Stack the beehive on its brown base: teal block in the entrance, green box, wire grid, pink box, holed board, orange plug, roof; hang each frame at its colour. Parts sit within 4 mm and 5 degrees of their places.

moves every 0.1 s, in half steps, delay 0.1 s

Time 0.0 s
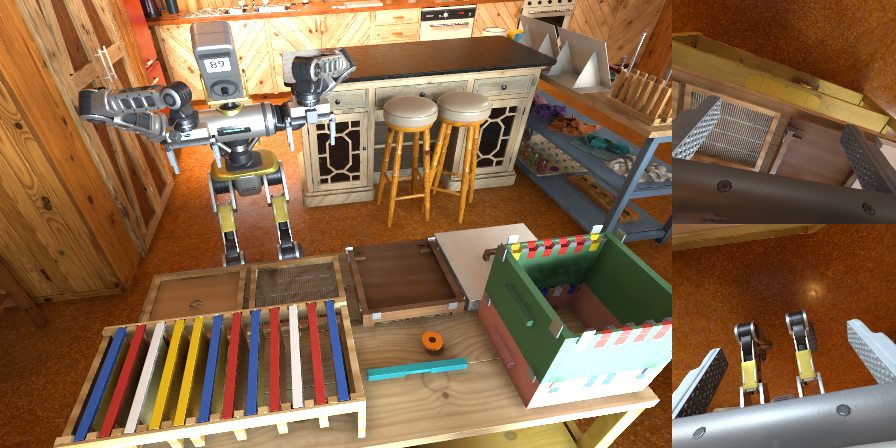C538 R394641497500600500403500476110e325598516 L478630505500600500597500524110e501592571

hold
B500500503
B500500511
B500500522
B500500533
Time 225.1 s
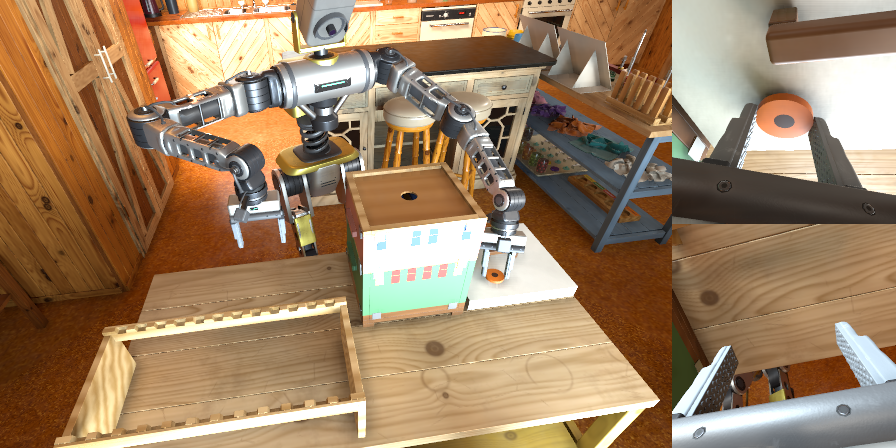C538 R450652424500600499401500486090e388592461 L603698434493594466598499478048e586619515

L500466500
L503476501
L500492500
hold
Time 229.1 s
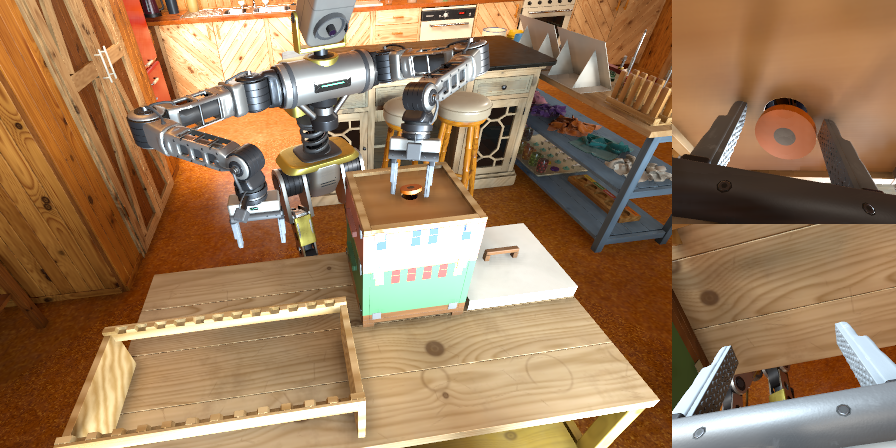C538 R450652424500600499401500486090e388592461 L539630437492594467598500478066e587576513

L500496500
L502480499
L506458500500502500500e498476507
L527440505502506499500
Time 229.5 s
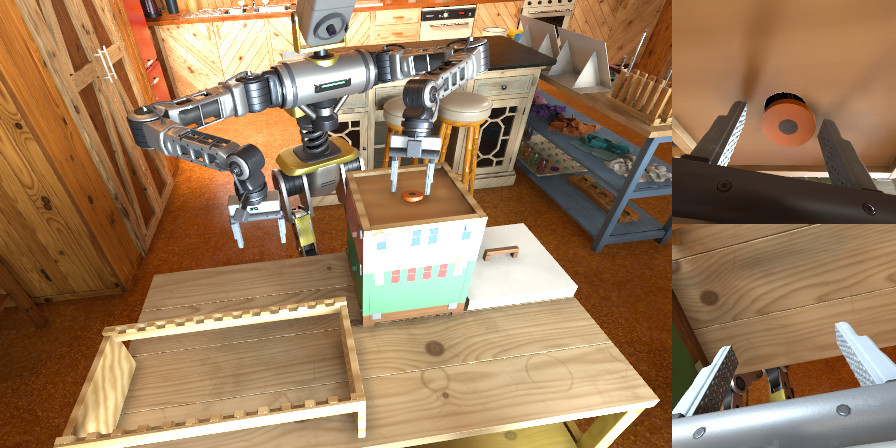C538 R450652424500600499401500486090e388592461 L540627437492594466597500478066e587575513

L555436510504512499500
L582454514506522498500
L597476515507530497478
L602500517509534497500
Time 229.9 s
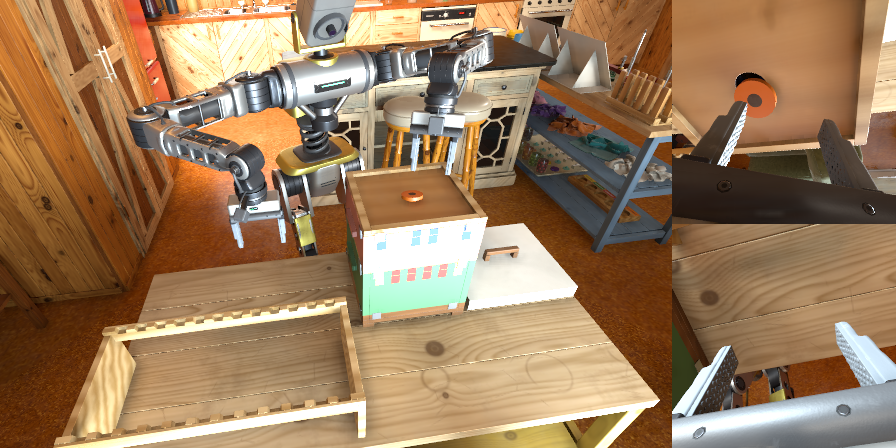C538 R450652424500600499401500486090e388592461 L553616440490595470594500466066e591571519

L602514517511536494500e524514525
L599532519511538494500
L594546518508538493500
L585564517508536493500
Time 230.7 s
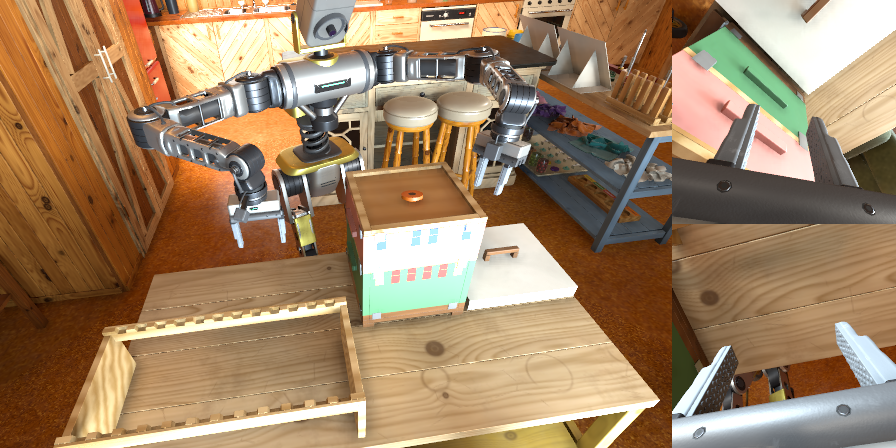C538 R450652424500600499401500486090e388592461 L590638448488599490563500422044e600584525

L547596512505536490500
L545598511505536490500
L547598510505536490500
L547598510502536489500
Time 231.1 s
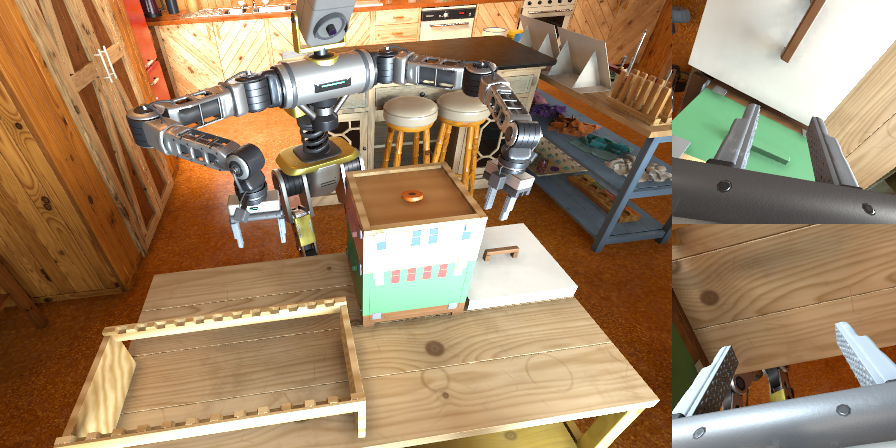C538 R450652424500600499401500486090e388591461 L601659451493600497539500408044e599593524

L544598509502534489500
L542596510501528491500
L540590509500522494500
L533570507500514496500
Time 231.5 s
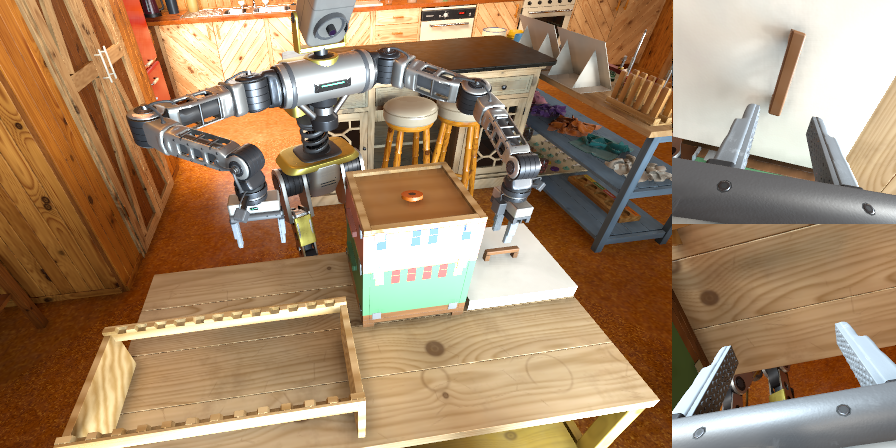C538 R450652424500600499401500486090e388591461 L611680453499600500517500401044e596604521

L520548503
L509524501
hold
hold
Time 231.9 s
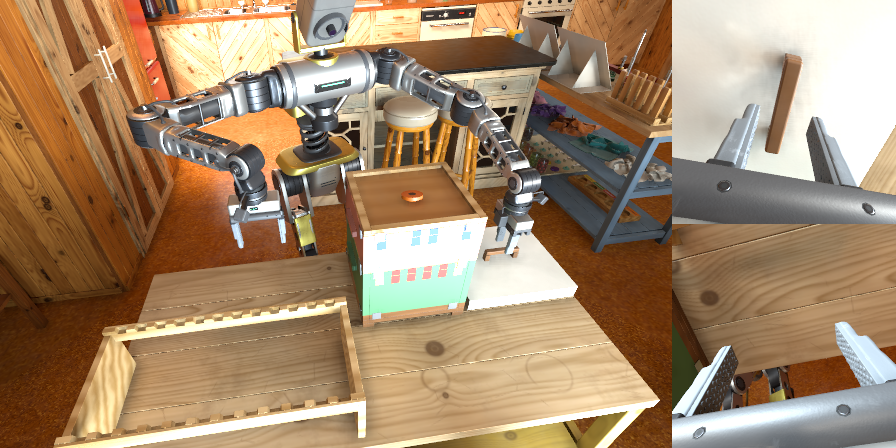C538 R450652424500600499401500486090e388591461 L614689454500600500513500401044e592611519

hold
hold
R516488503500500500484
R534474505
R555458510498500501500
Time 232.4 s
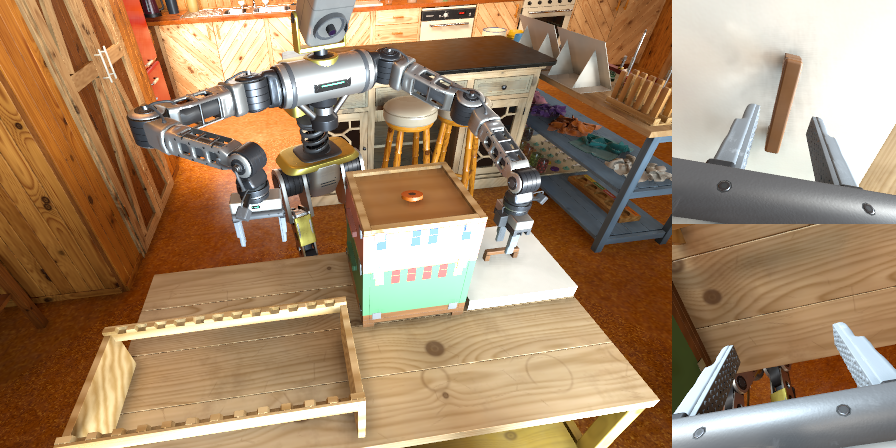C538 R453650424500600499401500486074e389591460 L614689454501600500513500401044e593611519

R573446511496500500500
R581442512494500500500
R583442512493500498500e559472463
R586442513493500498500e562468466
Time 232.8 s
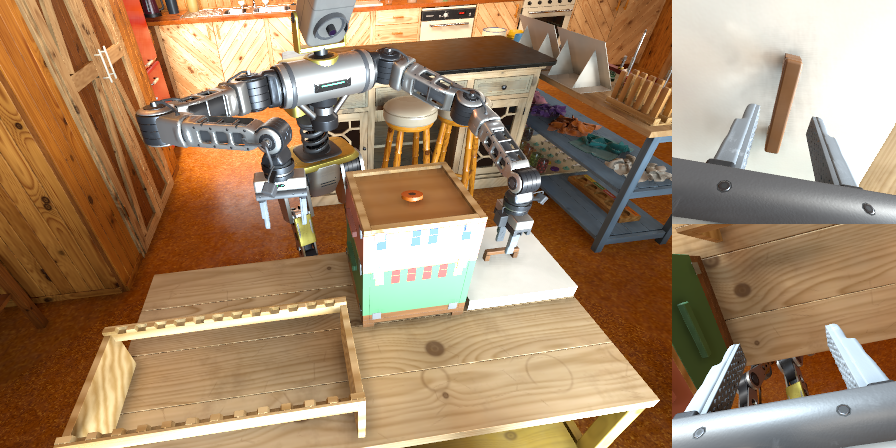C538 R468639427500600495401499486074e398588453 L614689454501600500513500401044e593610519

R588444512493500498500e569468468
R591450511491500499500e577466471
R593456510491500499500 L502500499
R596464511493500498500
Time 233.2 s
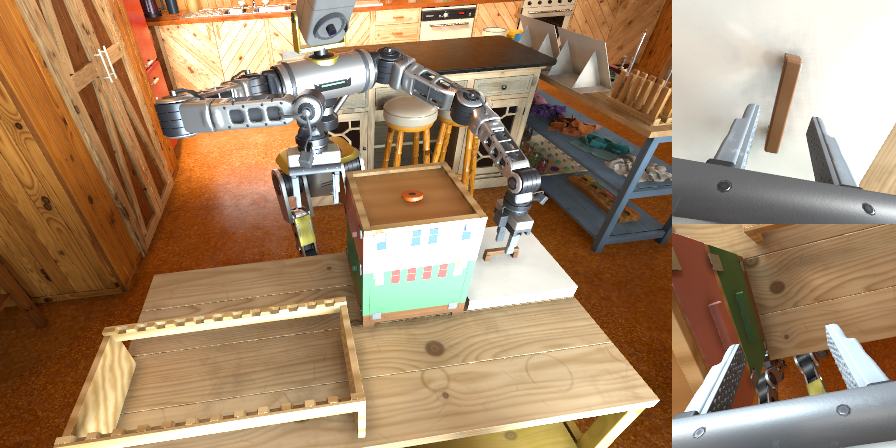C538 R488627430501599489401499486074e414580446 L614689454500600500513500401044e593610519

R600472512492500496500
R602484509491500499500
R603492508491500499500
R603500508490500497500
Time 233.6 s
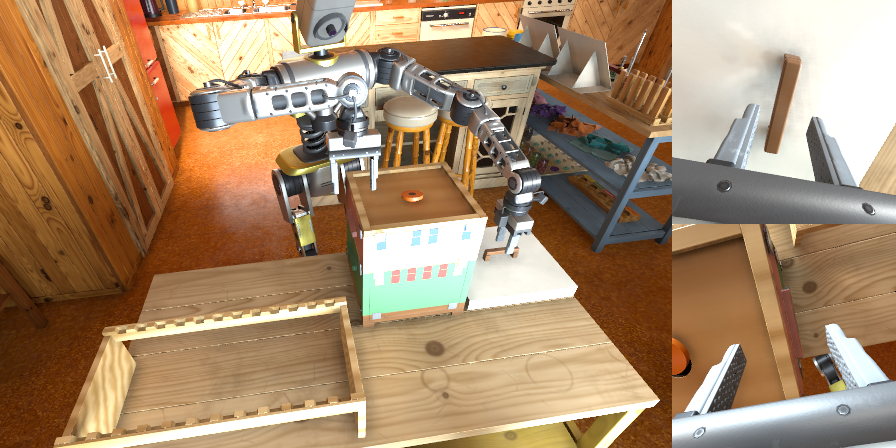C538 R509622432501599483401499486074e434576443 L614689454500600500513500401044e592611519

R603506508490500497500e595492509
R599512508493500498500e595494516
R593516508495500498500
R573516507
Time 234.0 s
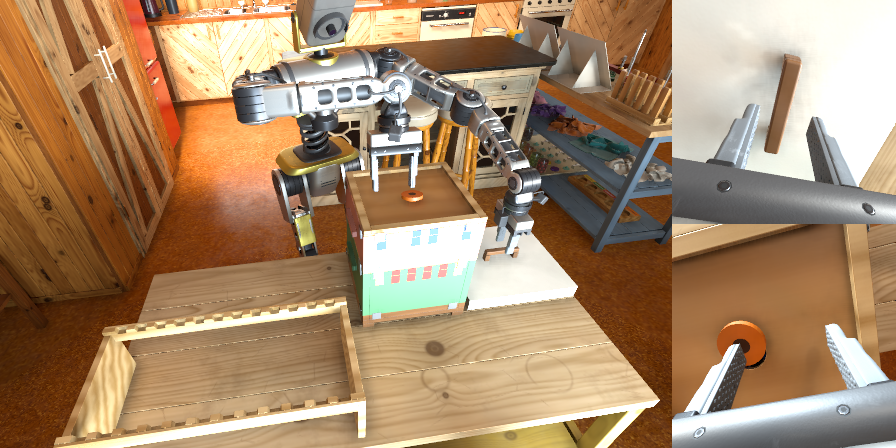C538 R532624435502598478401499487074e456574445 L614689454500600500513500401044e592610519

R548512503497500499500
R522506501
R506502500
hold
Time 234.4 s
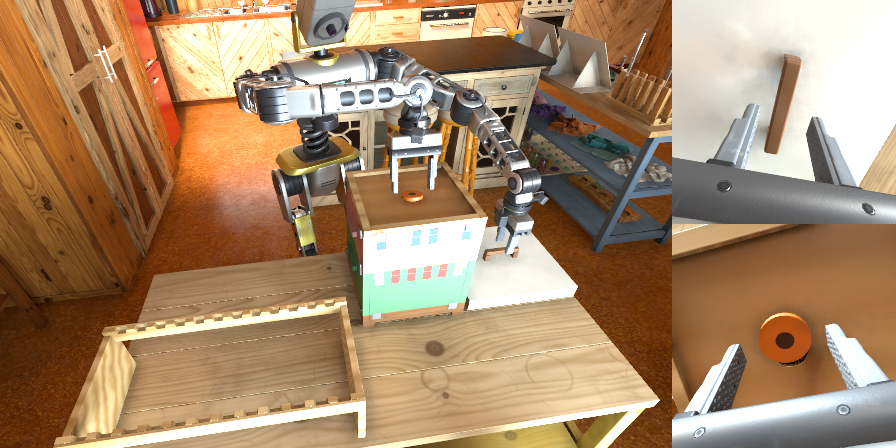C538 R541626436503597476401500487074e467576449 L614689454500600500513500401044e592611519

hold
hold
hold
R497500499
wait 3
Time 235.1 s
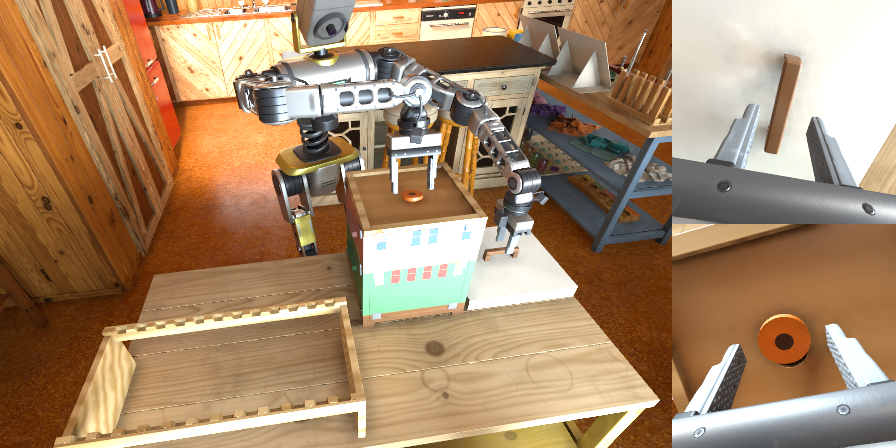C538 R540626435503597476401500487074e467576448 L614689454500600500513500401044e592611519

R500508500
R501518497
R501522497
R501518497
R500510500
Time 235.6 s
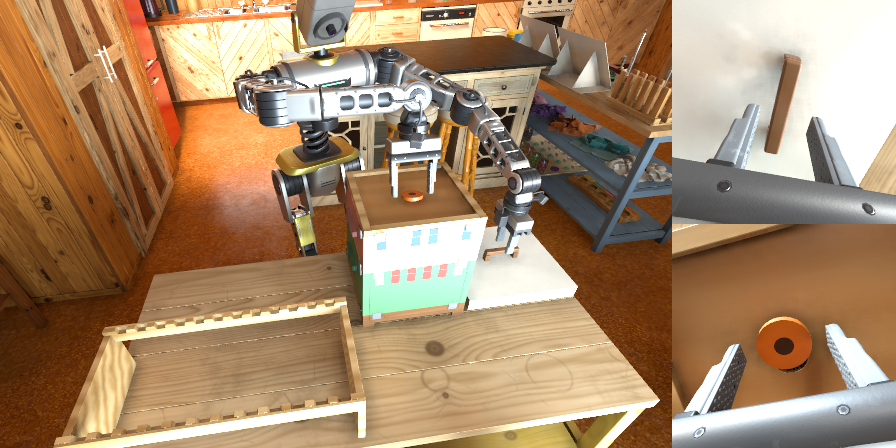C538 R540629435503597476401500487074e467578448 L614689454500600500513500401044e592611519

hold
hold
R500500500500500500460
R500500500500500500460
R500500500500500500460
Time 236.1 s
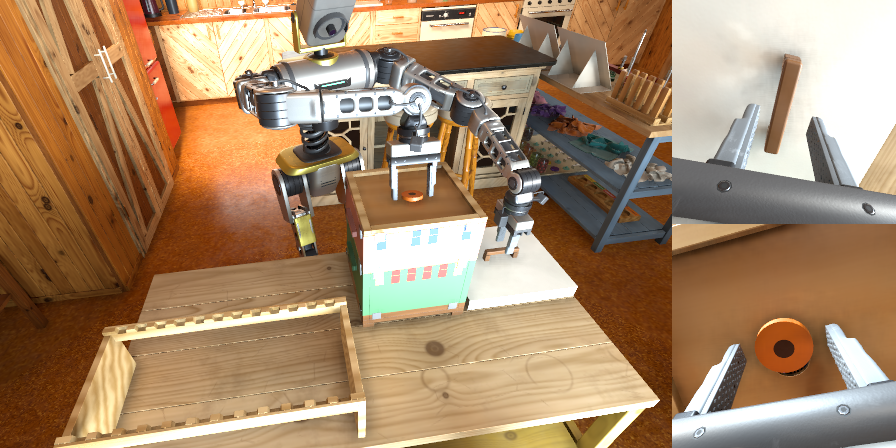C538 R540630435503597476401500487074e467578448 L614689454500600500513500401044e592611519

R500500500500500500460
R500498500500500500490
R500490500502500499490
R498482501504500500490
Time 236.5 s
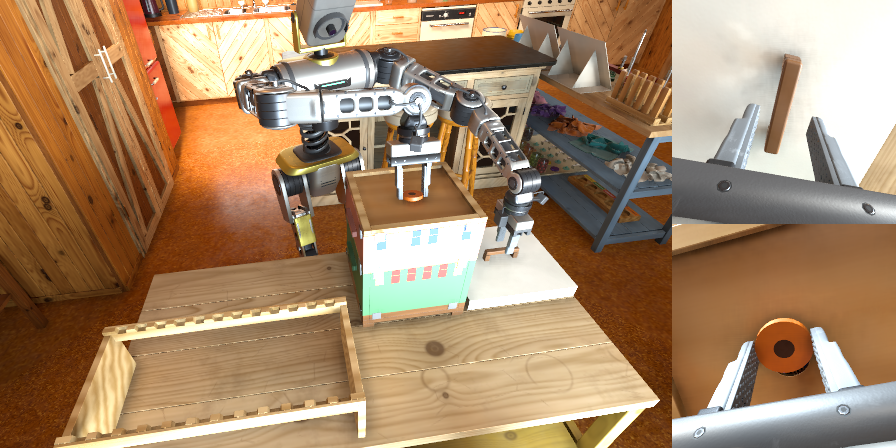C538 R540630435503597477401500487048e467578448 L614689454500600500513500401044e592611519

R497486503509500501500
R498496507513500501500
R498500507514500503500
R498500507513500501500
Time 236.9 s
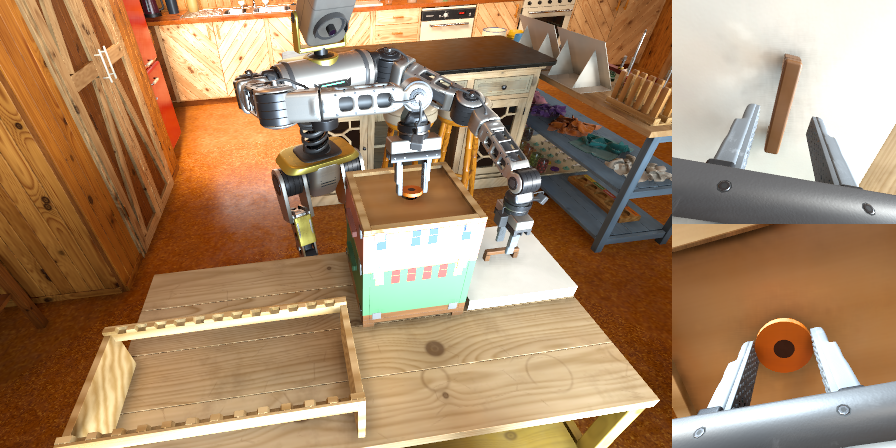C538 R540628436502599484401500487048e467578448 L614689454500600500513500401044e592611519

R497500510515500501500
R496500508515500501500
R498500507513500501500
R498500505511500502500
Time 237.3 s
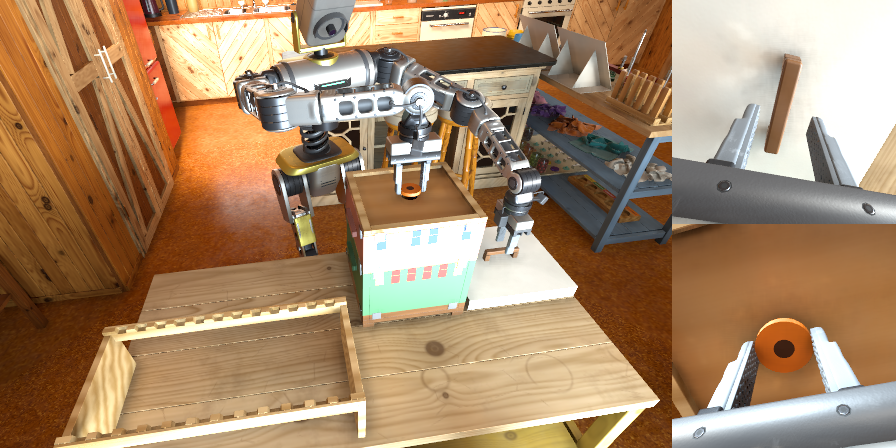C538 R539628437501600495401500487048e467580448 L614689454500600500513500401044e592611519

R498500505507500502500
hold
R500500500
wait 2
R503504501
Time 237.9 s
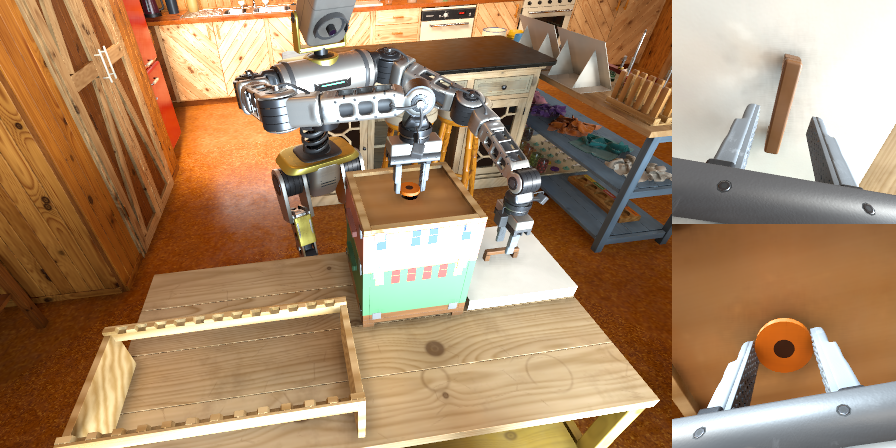C538 R539628438500600499401500487048e468580448 L614689454500600500513500401044e592611519

R504506500
R504506500502500499500
R502506499
hold
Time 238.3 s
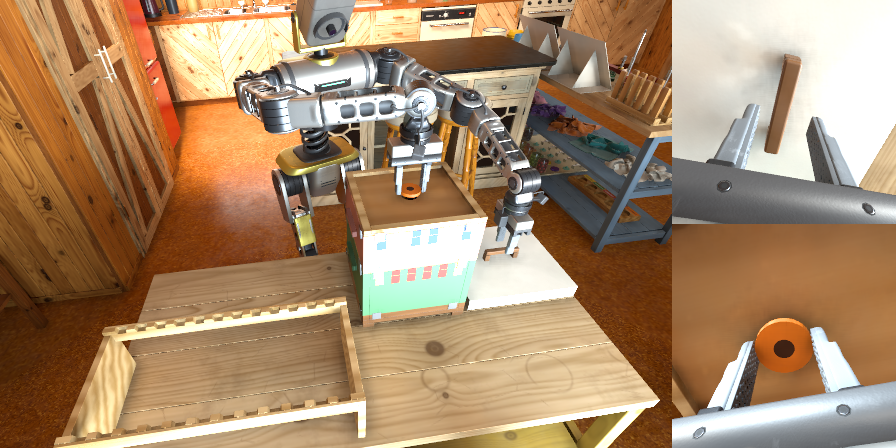C538 R540629438500600500401500487048e468581448 L614689454500600500513500401044e592611519

hold
hold
R498500501
R499502503
R501506502
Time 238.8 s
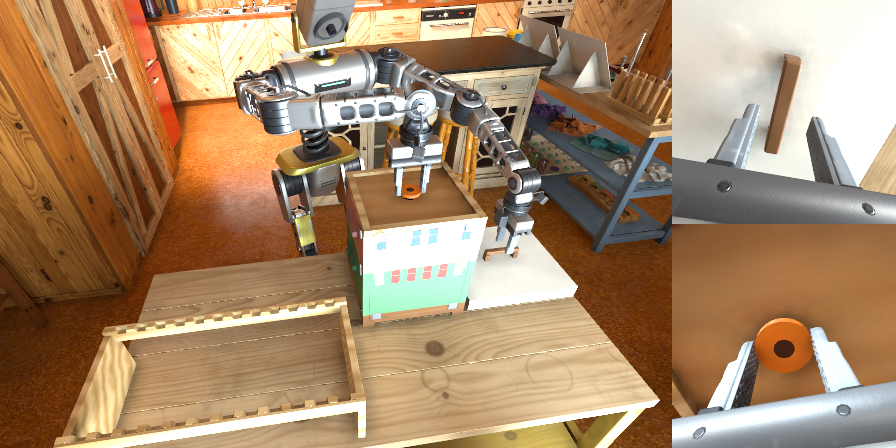C538 R540629438500600500401500487048e468581448 L614689454500600500513500401044e592611519

R500508500
R500508500e498494501
R500508500e498494501
hold
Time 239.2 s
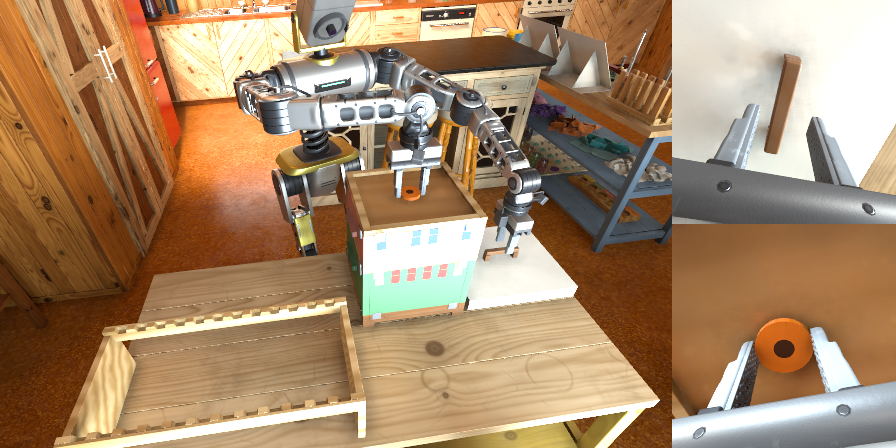C538 R540631438500600500401500487048e468581448 L614689454500600500513500401044e592611519

hold
hold
R500500500500500500518
hold
hold
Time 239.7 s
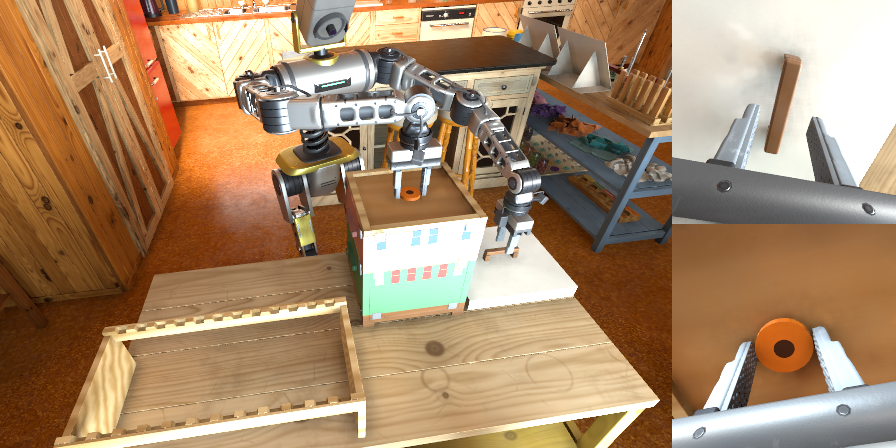C538 R540631439500600500401500487066e468581448 L614689454500600500513500401044e592611519

hold
R498490501
R498472501
R484454497500500500524
R457442493
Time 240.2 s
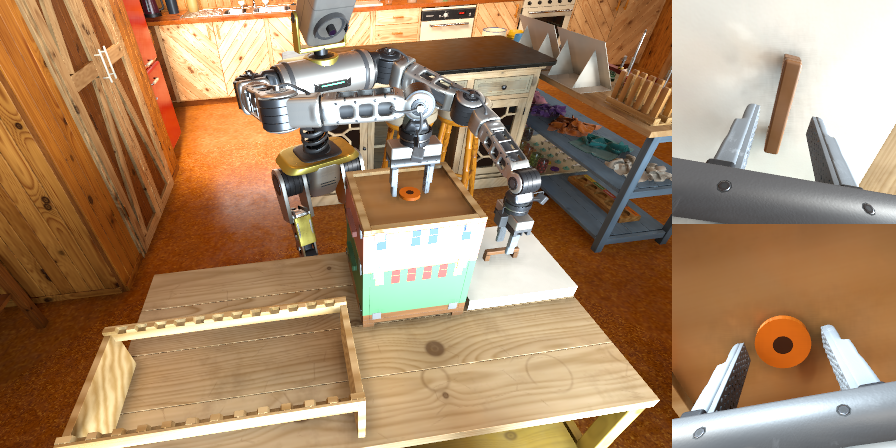C538 R539627439500600500401500487066e467579448 L614689454500600500513500401044e592611519

R429448488
R411464484
R401482481
R399494482e404496489
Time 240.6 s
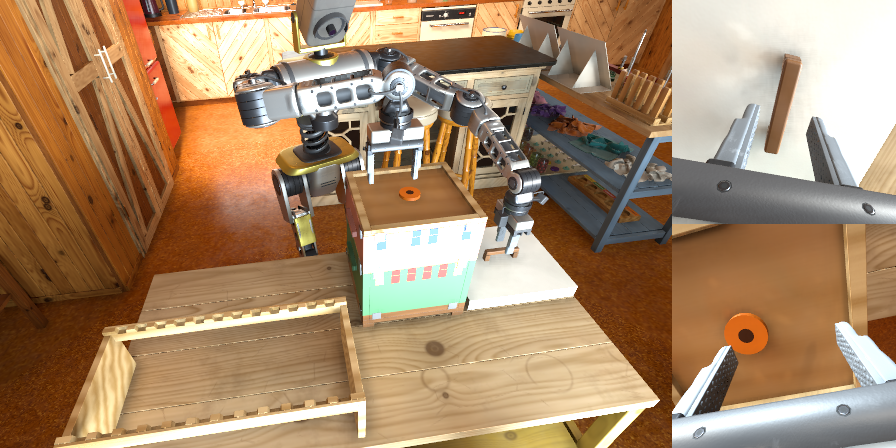C538 R526618436501600500401501487090e455576445 L614689454500600500513500401044e592611519

R398504485
R398510485
R400520484
R403528485
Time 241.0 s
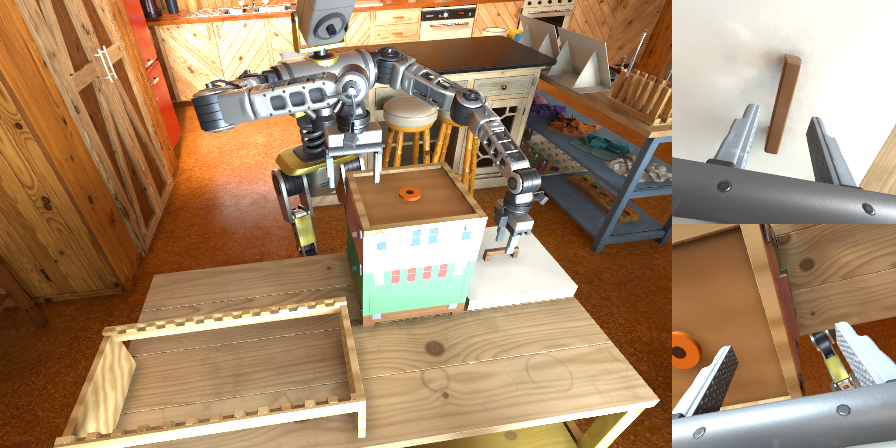C538 R504618432501600500401501487090e433577443 L614689454500600500513500401044e592611519

R405536486
R408544487
R412550488
R415556489
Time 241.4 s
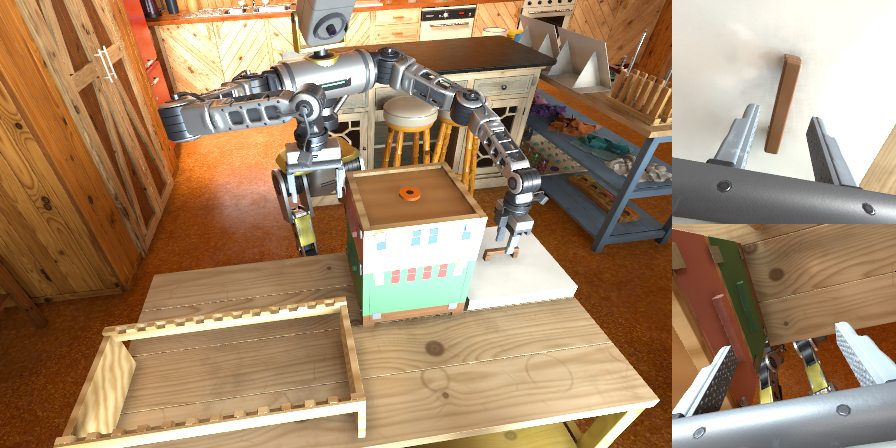C538 R480627428501600500401501487090e409585448 L614689454500600500513500401044e592611519

R417560488e432524534
R419564489e434516540
R422566491e442520539
R426566491
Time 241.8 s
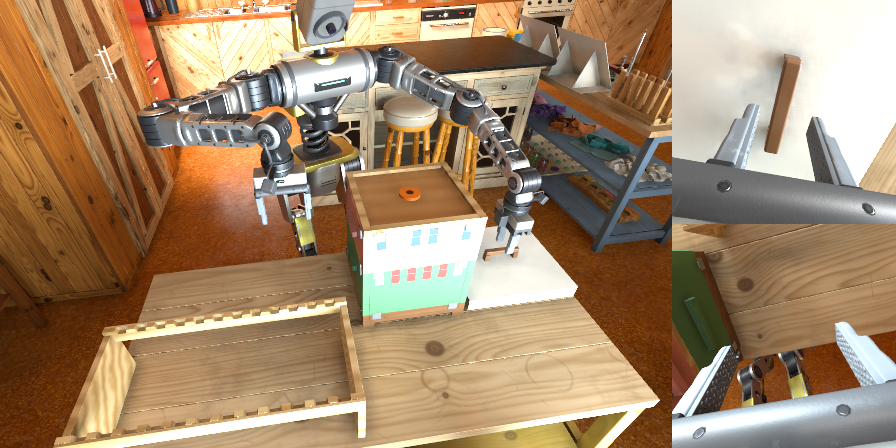C538 R464639426501600500401500487090e398588454 L614689454500600500513500401044e592610518

R439556491
R457542495
R475524496
hold
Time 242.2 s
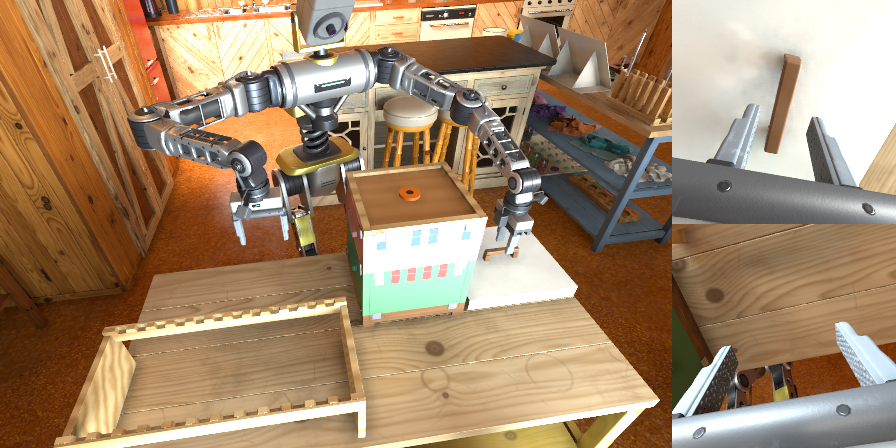C538 R451651424500600500401500487090e389592460 L614689454500600500513500401044e592610519

R497502499
hold
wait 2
L499506503
L498514507
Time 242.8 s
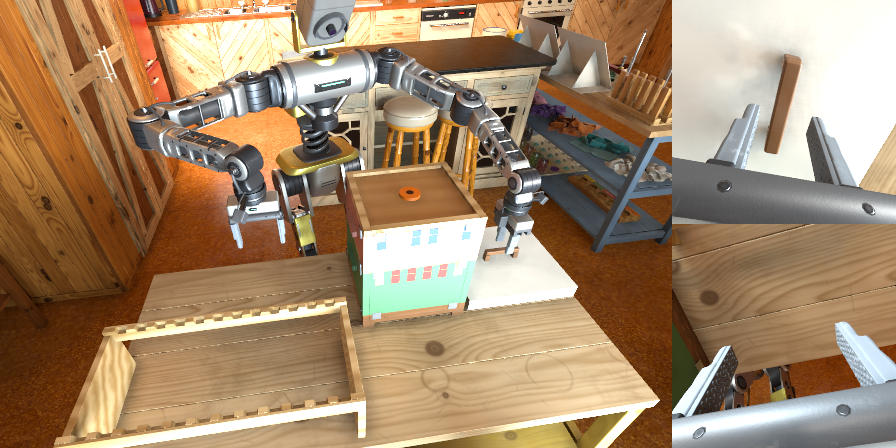C538 R450652424500600500401500487090e388593461 L614689454500600500513500401044e592611519

L500526506
L501536502
L499538498
L499534498
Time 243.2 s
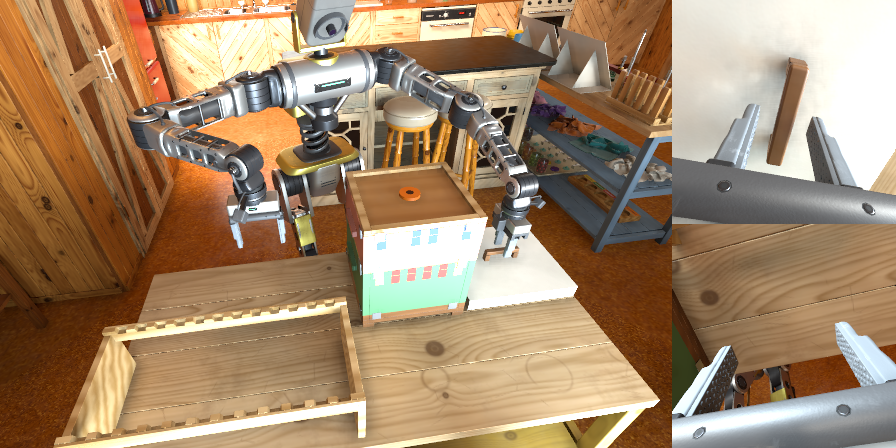C538 R450652424500600500401500487090e388593461 L614695455500600500513500401044e591614518

L500522500
hold
hold
L500500500500500500460
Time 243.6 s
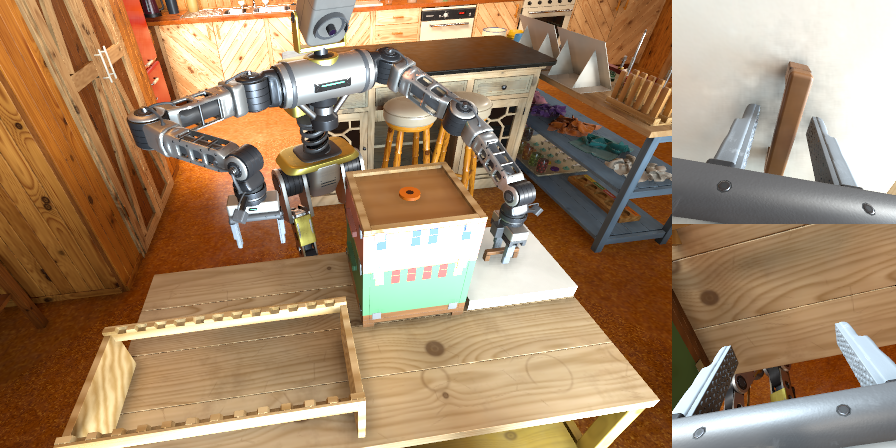C538 R450652424500600500401500487090e388593461 L614699455500600500513500401044e587617516

L500500500500500500460
L498500501500500500460
L498500501500500500485
L500498500
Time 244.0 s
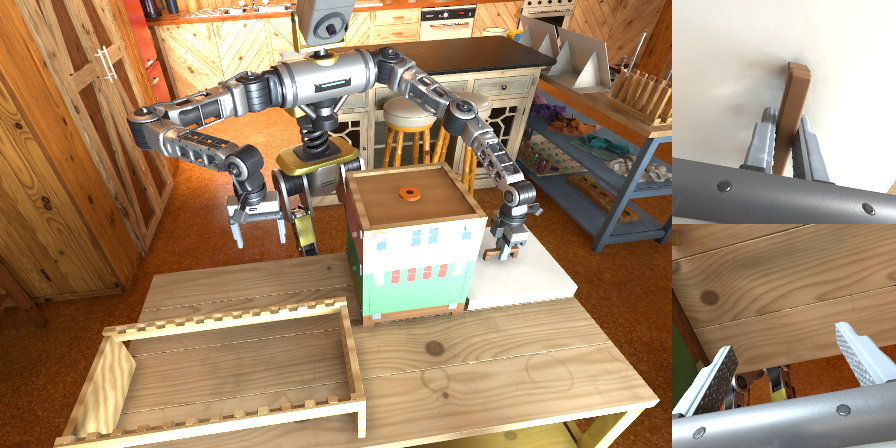C538 R450652424500600500401500487090e388593461 L614699455500600500513500401015e587617516

L500492500
L500484500
L502468499e521474511
L502460499e524468512
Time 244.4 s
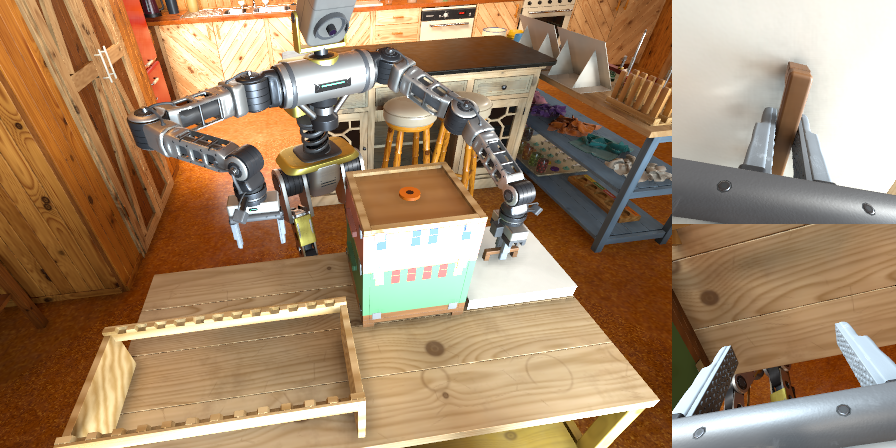C538 R450652423500600500401500487090e388593461 L614698455500600500513500401016e589616517

L500468500
hold
L500494500
hold
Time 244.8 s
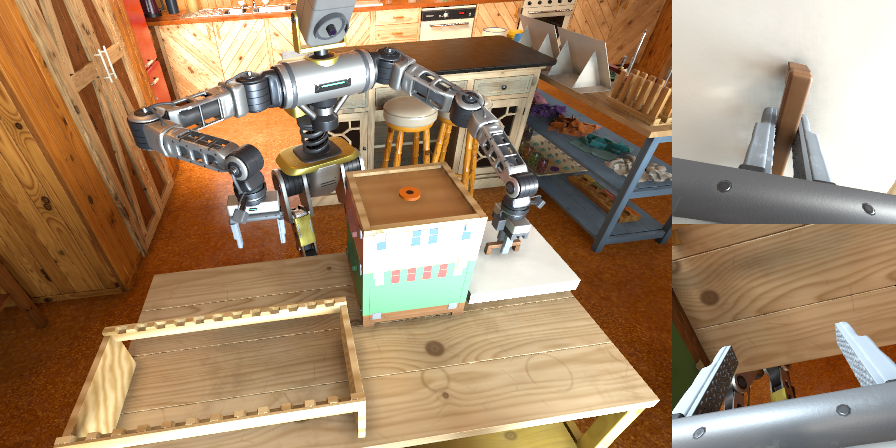C538 R450652424500600500401500487090e388593461 L614693455500600500513500401016e592612519

hold
hold
L499496498
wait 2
L500496500
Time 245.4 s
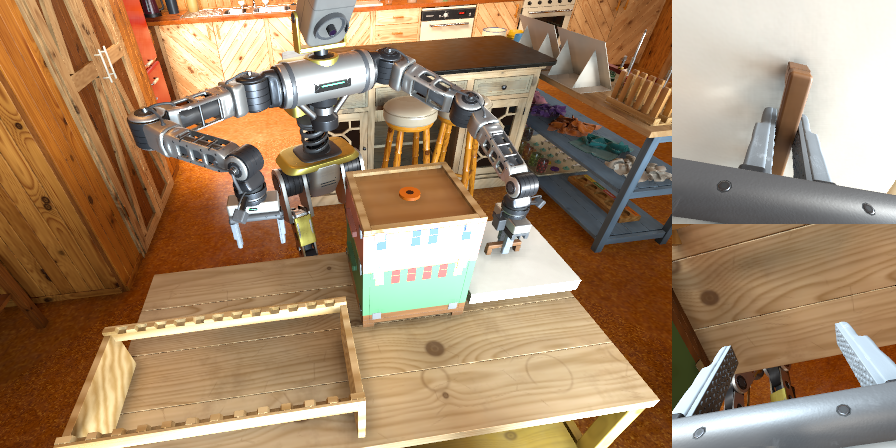C538 R450652424500600500401500487090e388593461 L614693455500600500513500401016e592612518

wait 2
L504474500
L511450500
L520420501
L522402502
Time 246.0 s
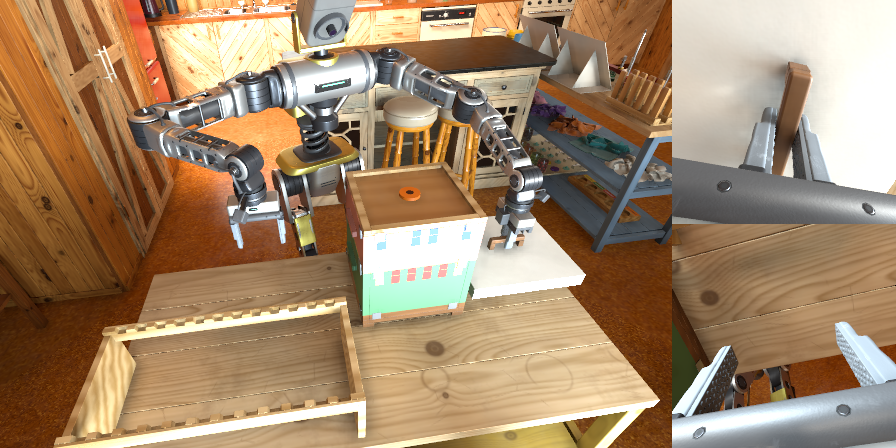C538 R450652424500600500401500487090e388593461 L616686455500600500513500401016e594609520

L527390503
L527390503e517444511
L529390502e509440507
L529390502
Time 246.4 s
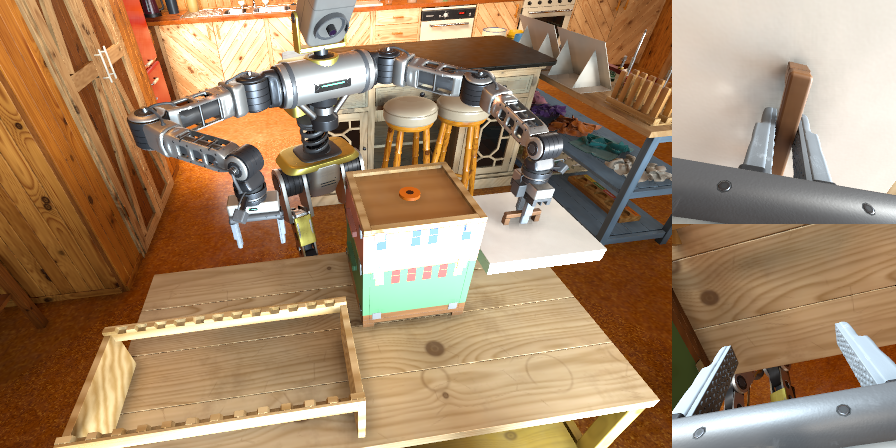C538 R450652424500600500401500487090e388593461 L622663456500600500513500401016e599598523

L529390502
L526390501
L515388499
L499390498
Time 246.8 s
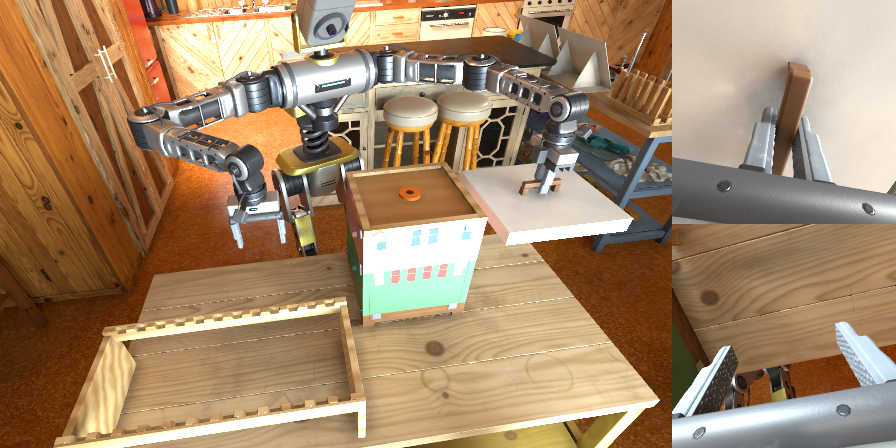C538 R450652424500600500401500487090e388593461 L628640456500600500513500401016e598588522

L474394493499500498500
L451402488e487450499
L429416486e488454502
L415430485e488464502
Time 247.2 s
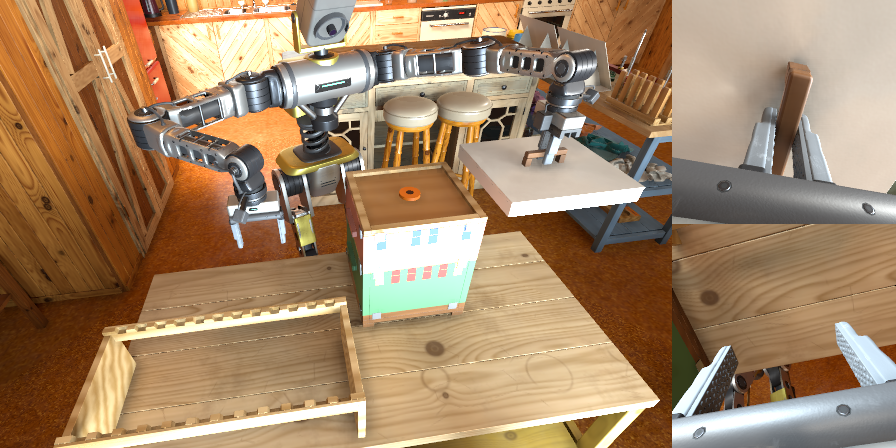C538 R450652424500600500401500487090e388593461 L620618454501600500513500401016e595577521

L406442484e486468497
L401450481e481470494
L398460483e479476489
L395468481e475482486
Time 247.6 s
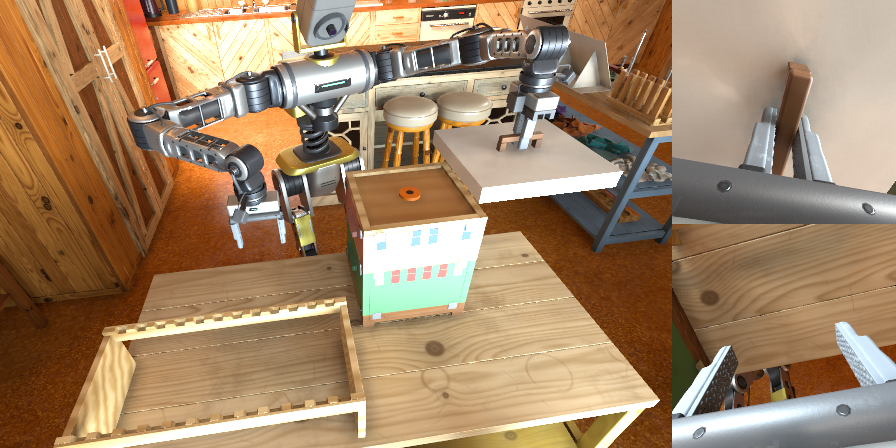C538 R450652424500600500401500487090e388593461 L597606450501600500513500401016e591569519

L392478480e471484479
L390488481e468488476
L392498480e466492472
L392506480e463496469
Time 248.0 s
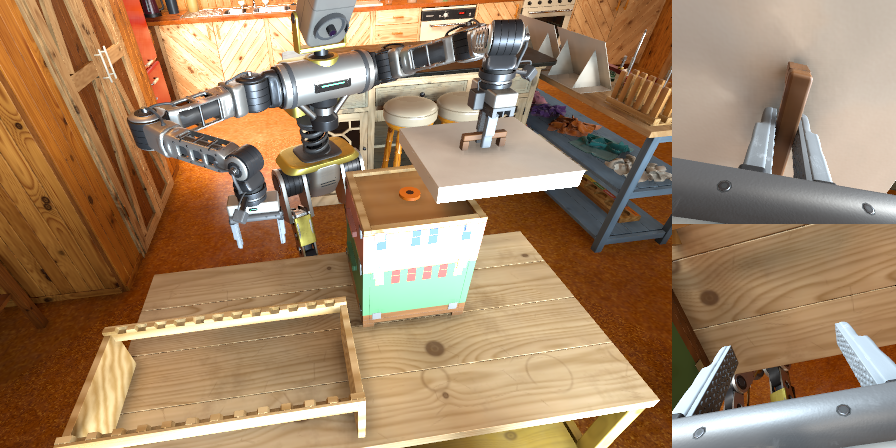C538 R450652424500600500401500487090e388593461 L576604446501600500513500401016e586567516

L392516480e460502468
L395524481e458506467
L399530482e456510467
L408534483e457512469
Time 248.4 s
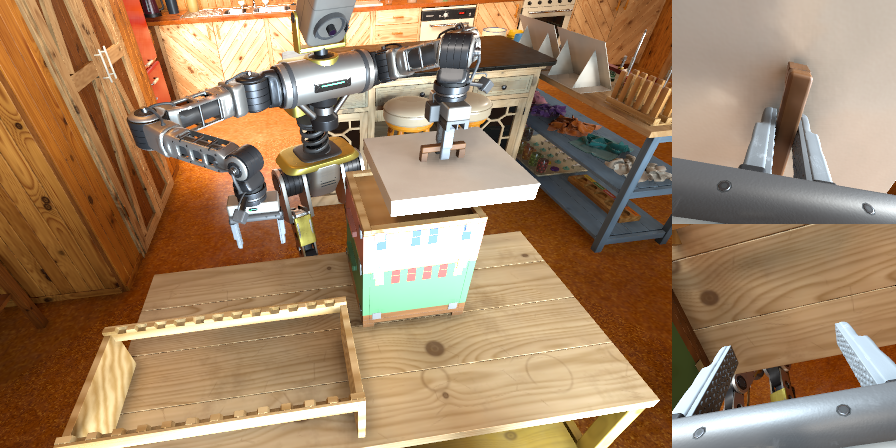C538 R450652423500600500401500487090e388593461 L553608441501600500513500401016e578567509

L429530488e462510473
L452522492
R501500502 L477510496
L493500498
